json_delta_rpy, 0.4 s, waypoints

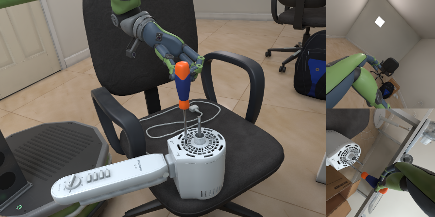R 13 -718 768, -84 -52 -18, 55 -80 -25, 21, tips 24 49 145, 22 87 145, 5 83 146. L 533 -86 1014, 38 -88 -27, -92 -36 -12, 118, tips 15 27 141, 23 -110 144, 6 -110 144. Camera -432 -980 987, 72 47 -52, 50 -86 -10

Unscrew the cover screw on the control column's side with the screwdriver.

{"right": {"position": {"x": -13.9, "y": -0.9, "z": -8.4}, "rotation": {"roll": 1.3, "pitch": 0.0, "yaw": 26.4}, "grip": 0.05, "thumb": {"thumb_x": 3.0, "thumb_y": 35.5, "thumb_z": -12.7}, "index": {"index_x": 0.9, "index_y": -22.0, "index_z": -2.7}, "middle": {"middle_x": 1.1, "middle_y": -15.5, "middle_z": -3.6}}, "left": {"position": {"x": -0.2, "y": -0.1, "z": 0.3}}}
